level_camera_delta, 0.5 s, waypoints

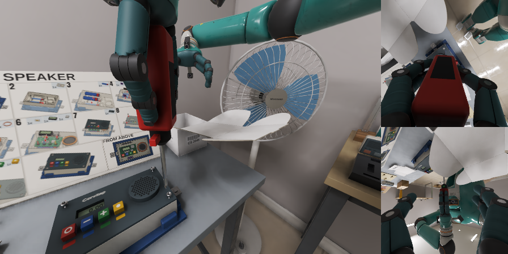R -17 8 358, -8 57 -82, 100 1 -10, 111, tips 0 -65 146, 12 64 147, -12 64 147. L -43 36 160, -2 100 2, -7 2 -100, 35, tips 0 25 144, 12 -27 146, -12 -27 147. Base. Head -46 22. Camera 254, 0 37 93, 100 0 0

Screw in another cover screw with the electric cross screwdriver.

R500501499502500499501t500500500i500500500m500500500 L503504503501500500485t500463481i500532487m500532488 B500500500
